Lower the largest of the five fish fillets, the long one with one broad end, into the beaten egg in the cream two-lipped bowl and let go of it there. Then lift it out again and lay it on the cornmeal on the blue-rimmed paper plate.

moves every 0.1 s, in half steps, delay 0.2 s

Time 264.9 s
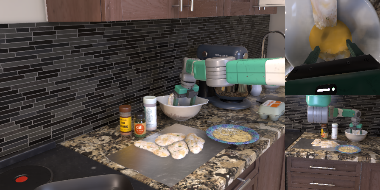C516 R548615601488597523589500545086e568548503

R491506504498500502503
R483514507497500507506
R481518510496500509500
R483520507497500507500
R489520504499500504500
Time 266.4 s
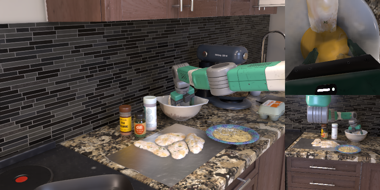C516 R550619606513593536585471544092e570556503

R484508493486500525500
R489510494491500518500
R495512495496500509487
R498512498497500505500
R500512500498500502485
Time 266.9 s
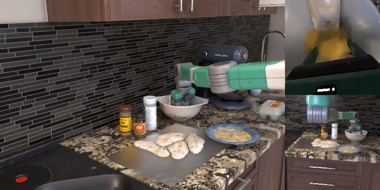C516 R547620605499596529588488545090e571554505

R500512500498500502500
R498510498499500504486
R500508500497500507500e503494506
R500506500496500509490
R498504500494500509490
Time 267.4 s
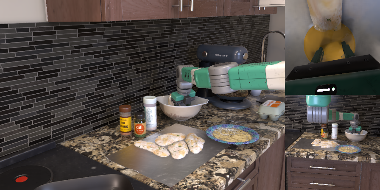C516 R547623604495596527589492545052e572554506

R498504498494500509490
R498506498497500507490
R500504498499500504490
R500504498498500502490
R500504498498500502490
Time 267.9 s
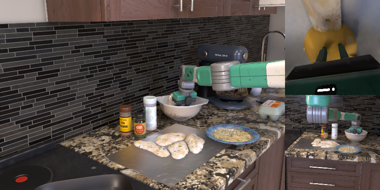C516 R546623604489597524589499545034e573553507

R500502500500500500490
hold
R500502500500500500495
hold
hold
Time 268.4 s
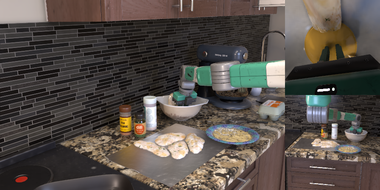C516 R546624604488597523589500545019e574553508

hold
hold
hold
hold
R500500498500500500492
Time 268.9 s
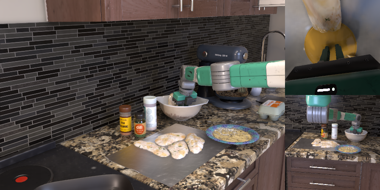C516 R546624604488597523589500545018e574553508

R500496498
R500490500
R500484500
R500478500
R498472500
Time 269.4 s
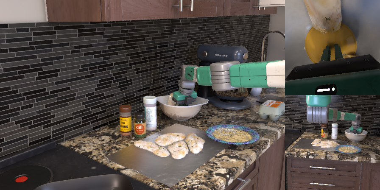C516 R546622604488597523589500545014e573552507

R500468502500500500508
R500466502
R500468500
R500474500
R500484500
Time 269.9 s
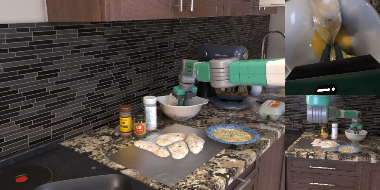C516 R546615604488597523589501545015e571549506

hold
hold
hold
R500486500504500501500
R500468498509500504500e471482477
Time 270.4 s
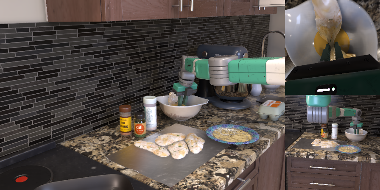C516 R546613604488597523589500545015e571548506

R497450496513500506500e462472462
R497436496516500507500e461470455
R499420496520500508500e458462451
R499414494522500510500
R498408492523500512500
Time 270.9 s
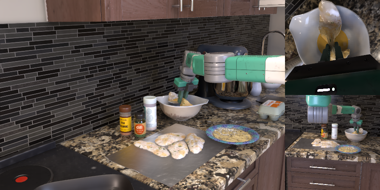C516 R546604603484594531589500545015e565543500

R500406492523500512500
R512414479522498510500
R525428461518498509500
R542456441509496504500
R553480429502494502500e475476444
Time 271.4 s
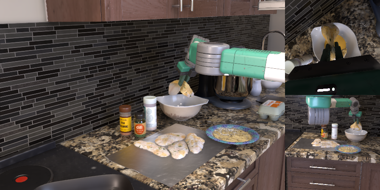C516 R548579600474583549589500546015e554532483

R560498421500494498500e480478449
R562502419498494498500
R562506419495494497500
R562502419496492499500
R560506419495492497500
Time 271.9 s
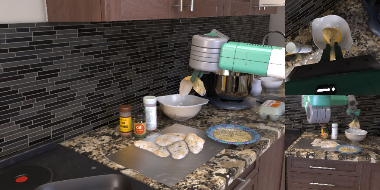C516 R560575583471581551587500550015e549528471

R560512419495494497500e494490467
R558522422493496495500
R555536426491496494500
R551550435488496492500
R546562440484498491500
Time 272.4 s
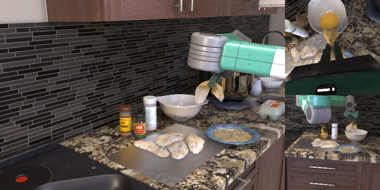C516 R575577563470583547584500554015e547526462

R540570445484498489500
R537572450484500489500
R536572452484500489500
R534568455484500489500e501526504
R527558462484500491500
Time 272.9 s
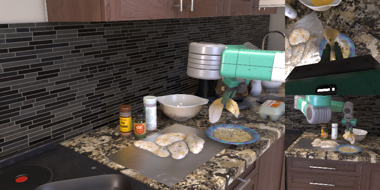C516 R587594546477591535583500556014e546535459

R523552469486500490500
R517546474488500490500
R514540479490500492500
R508536488
R502534498498500500500
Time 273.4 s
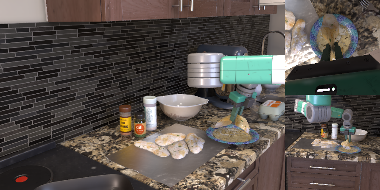C516 R593607538484596524583500556014e546540460

R498530502503500504500
R495526505505500503500
R495524507507500503500
R495522507505500503518
hold
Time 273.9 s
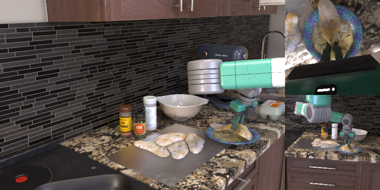C516 R594616537484596523583500556014e546544460

R498500502502500502530
R498492500
R500488500500500500524
R502484500
R500478500500500500508
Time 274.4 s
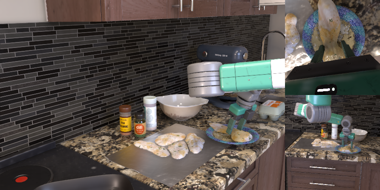C516 R593618538483595526583500556056e546546460

R500470500
R498462502500500502505
R497442507505500503500
R494426509509500506500
R490418512514500510500
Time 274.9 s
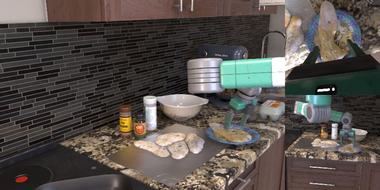C516 R593612538482595526583500556089e546542460

R489422516519500513500
R490440514516500511500e500460492
R494460511509500506500e502474498
R497478507505500503500e499488496
hold
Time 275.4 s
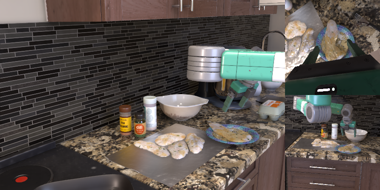C516 R591592542474589538583500556089e546531458

hold
hold
hold
hold
hold
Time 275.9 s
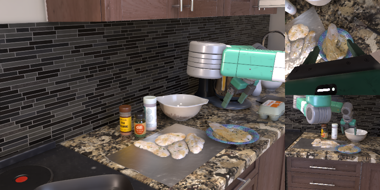C516 R590590542474588539583500556089e546531457

hold
hold
hold
hold
hold
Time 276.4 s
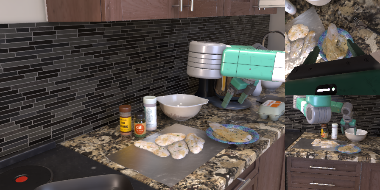C516 R590591542474588539583500556089e546531457

hold
hold
hold
hold
hold
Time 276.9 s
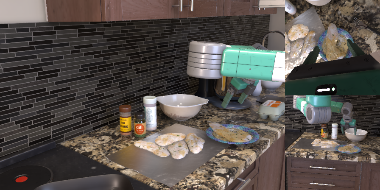C516 R590591542474588539583500556089e546531457

hold
hold
hold
hold
hold
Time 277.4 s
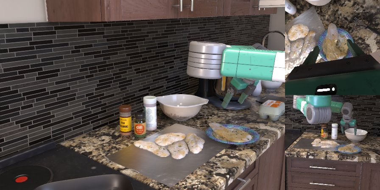C516 R590591542474588539583500556089e546531457

hold
hold
hold
hold
hold
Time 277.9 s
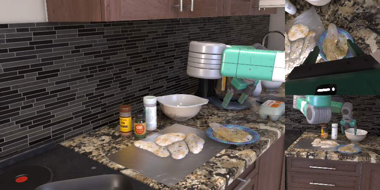C516 R590591542474588539583500556089e546531457

hold
hold
hold
hold
hold
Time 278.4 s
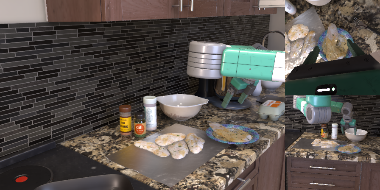C516 R590591542474588539583500556089e546531457

hold
hold
hold
hold
hold
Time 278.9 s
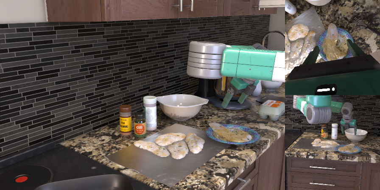C516 R590591542474588539583500556089e546531457

hold
hold
hold
hold
hold
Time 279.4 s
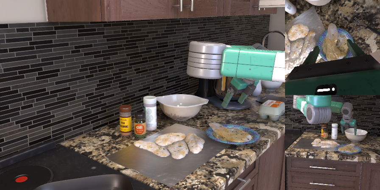C516 R590591542474588539583500556089e546531457

done
